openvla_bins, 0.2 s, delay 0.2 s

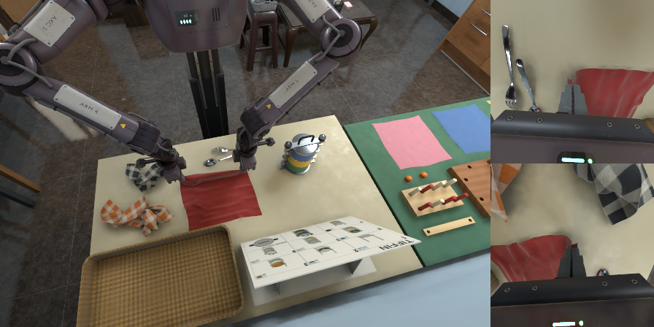R -243 54 879, 9 49 87, -24 -84 49, 1. L -9 19 904, -11 53 84, 24 84 -49, 2. Base. Camera 844, 1 -51 -86

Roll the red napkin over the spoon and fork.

126 128 139 128 126 129 0 127 128 138 129 130 127 2 128 128 128
